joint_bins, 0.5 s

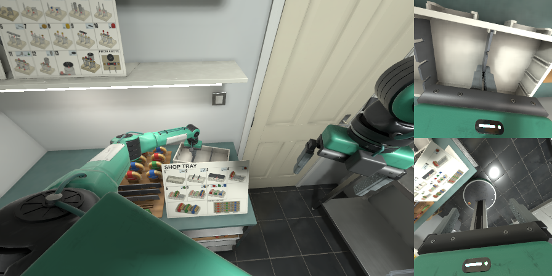R joints 108 41 -81 126 -66 98 -92, 403 -132 524, 0 0 -100, 0 -100 0, 110. L joints 54 41 -74 61 70 -71 34, 666 401 52, -1 0 -100, -26 97 1, 4. Torso joints 872. Base. Head 26 43. Camera 131 37 808, 65 32 -68, 44 -90 0

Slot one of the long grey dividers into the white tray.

128 128 128 128 128 128 128 255 132 132 124 135 131 126 132 37 128 128 128 128 128 128
